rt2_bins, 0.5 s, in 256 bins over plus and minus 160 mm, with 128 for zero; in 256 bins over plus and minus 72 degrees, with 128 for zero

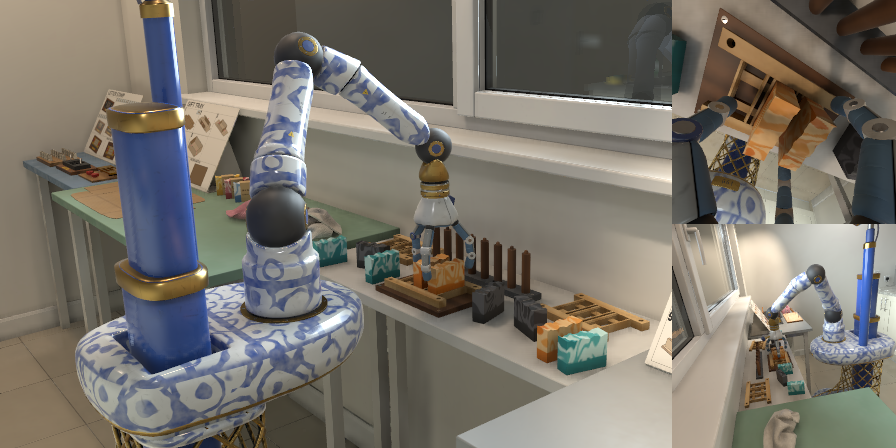R 445 15 73, -1 -3 -100, -1 -100 3, 115, tips 0 -66 146, 57 33 147, -56 33 147. Base. Camera -615 -1195 627, 53 80 -27, 82 -57 -5

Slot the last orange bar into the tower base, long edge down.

0 127 118 160 129 128 128 47 128 128 128 128 128 128 128 128 128 128 128 128
